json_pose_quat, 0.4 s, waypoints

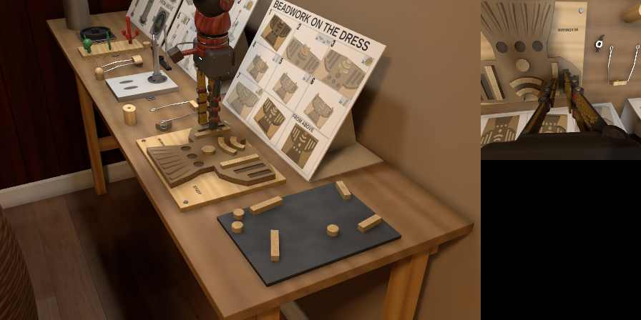R 701 51 62, 3 10 -99, 35 93 11, 18. Camera -22 -696 579, 63 58 -52, 67 -74 0
{"arm": {"position": [0.701, 0.051, 0.062], "rotation": [0.007, 0.181, 0.982, 0.053], "gripper": 0.018}}

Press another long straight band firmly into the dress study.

{"arm": {"position": [0.702, 0.055, 0.056], "rotation": [0.010, 0.181, 0.981, 0.077]}}
